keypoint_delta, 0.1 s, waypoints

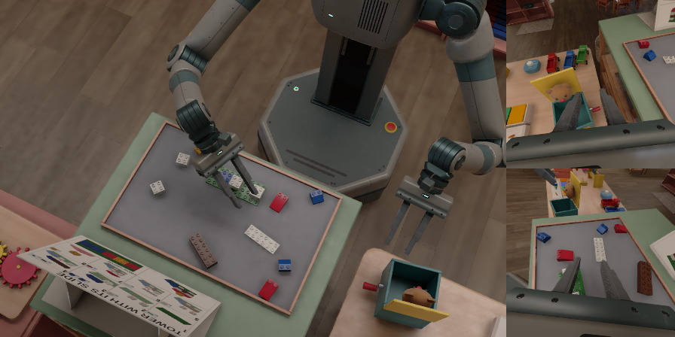R -3 1500 616, 49 69 -53, -73 0 -68, 46. L 387 1493 485, -35 68 -64, -87 1 49, 42. Base. Camera 2365, 1 91 42, 100 -1 0

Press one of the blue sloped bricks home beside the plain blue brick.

R578509438460498445434498485 L500500500499500501499500500 B500500500
